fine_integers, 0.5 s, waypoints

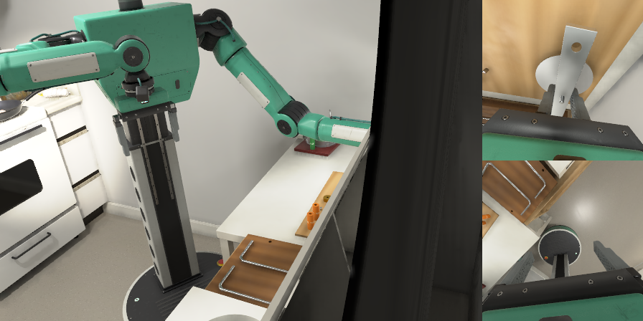R 486 -125 369, 0 0 -100, 0 -100 0, 110. L 707 435 51, 24 -34 -91, 82 57 0, 28. Base. Camera 1375 -326 724, -81 39 -43, 48 87 -11
48563,-12541,36939,31407,-7,-49,11000,70687,43518,5074,12690,24352,-2814,2764,0,0,0

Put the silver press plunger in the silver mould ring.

48469,-12549,36994,31415,-6,-39,11000,64448,39217,7321,12374,23883,-1542,0,-5,4,3
